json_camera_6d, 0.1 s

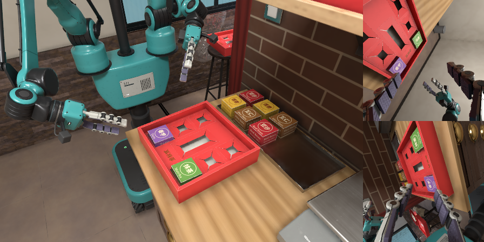R -203 17 747, 81 24 53, -58 43 70, 50. L 14 -166 817, -16 95 -26, 13 -24 -96, 99. Camera 673, -5 -75 -66
{"right": {"position": [-0.203, 0.017, 0.747], "rotation": [0.057, 0.871, -0.487, -0.577, 0.427, 0.696], "gripper": 0.050}, "left": {"position": [0.014, -0.166, 0.817], "rotation": [0.978, 0.191, 0.085, 0.130, -0.239, -0.962], "gripper": 0.099}}

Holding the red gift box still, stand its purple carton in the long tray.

{"right": {"position": [-0.183, 0.029, 0.753], "rotation": [0.140, 0.773, -0.619, -0.646, 0.545, 0.534], "gripper": 0.040}, "left": {"position": [-0.006, -0.147, 0.821], "rotation": [0.987, 0.129, -0.093, -0.069, -0.174, -0.982], "gripper": 0.094}}
